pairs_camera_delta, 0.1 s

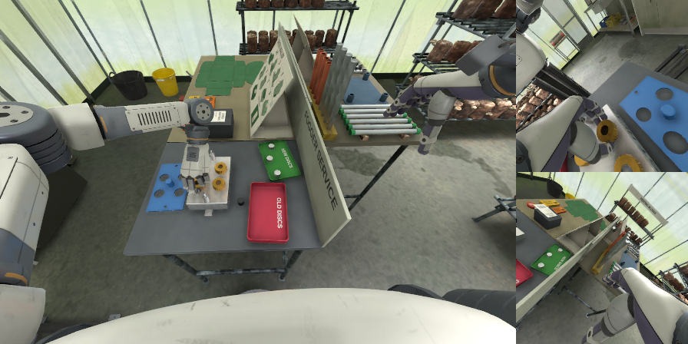R 307 -91 382, 0 61 79, -10 -78 61, 96, tips 15 -12 123, 21 106 124, 4 106 125, -13 107 122, -28 104 102. L -194 34 596, 0 62 79, 12 -78 61, 38, tips 15 -20 124, 24 -74 125, 6 -71 126, -10 -40 66, -21 -39 59. Base. Head -6 52. Camera 557, 0 -61 -79

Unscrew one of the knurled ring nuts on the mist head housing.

R: position x=+0 y=+0 z=+0 | L: position x=+0 y=+0 z=+1 rotation rx=+0.0 ry=-8.0 rz=-10.3 grip=-18 thumb thumb_x=+1 thumb_y=-16 thumb_z=-3 index index_x=-1 index_y=+8 index_z=-1 middle middle_x=+0 middle_y=+7 middle_z=-2 ring ring_x=+0 ring_y=+0 ring_z=-3 little little_x=+0 little_y=+0 little_z=-3 | base forward=+0 left=+0 turn_left=+0.0
